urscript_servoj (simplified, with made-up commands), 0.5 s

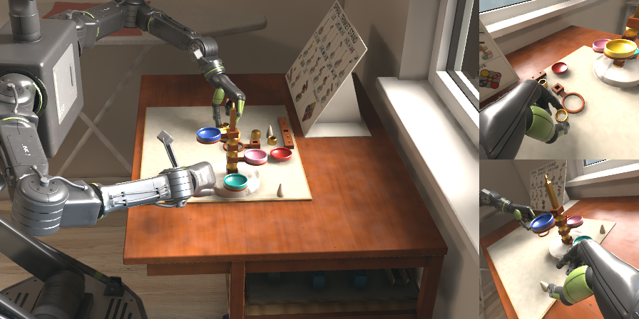R joints 75 64 -91 109 138 -37 -5, 395 -109 82, -46 66 -59, 82 57 0, 19, tips 15 23 124, 15 71 125, 7 43 74, -10 40 66, -21 39 60. L joints 75 74 -86 111 92 -37 27, 460 228 52, -12 -45 -88, -97 26 0, 10, tips 15 -29 124, 16 -65 125, 7 -43 71, -10 -40 63, -21 -39 57. Torso joints 293. Base. Camera 608 -1557 982, -5 86 -50, 100 7 2
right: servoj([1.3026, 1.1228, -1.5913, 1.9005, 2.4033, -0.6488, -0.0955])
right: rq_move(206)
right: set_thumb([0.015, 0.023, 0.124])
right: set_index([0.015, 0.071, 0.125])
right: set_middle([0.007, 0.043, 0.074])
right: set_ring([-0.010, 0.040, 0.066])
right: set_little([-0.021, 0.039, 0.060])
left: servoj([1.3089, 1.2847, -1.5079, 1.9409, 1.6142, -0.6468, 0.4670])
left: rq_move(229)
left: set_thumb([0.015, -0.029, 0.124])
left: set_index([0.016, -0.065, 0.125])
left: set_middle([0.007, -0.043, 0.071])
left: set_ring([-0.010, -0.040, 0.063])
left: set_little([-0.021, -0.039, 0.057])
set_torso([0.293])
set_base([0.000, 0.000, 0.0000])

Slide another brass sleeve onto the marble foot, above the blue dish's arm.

right: servoj([1.3091, 1.1247, -1.5910, 1.9037, 2.4019, -0.6511, -0.0880])
right: rq_move(205)
right: set_thumb([0.016, 0.023, 0.124])
left: servoj([1.5716, 1.0368, -1.4568, 1.9932, 1.4909, -0.8955, 0.8995])
left: rq_move(255)
left: set_thumb([0.016, -0.040, 0.122])
left: set_index([0.017, -0.054, 0.123])
left: set_middle([0.007, -0.044, 0.066])
left: set_ring([-0.010, -0.040, 0.058])
left: set_little([-0.021, -0.040, 0.053])
set_torso([0.291])
set_base([0.000, 0.000, -0.0001])
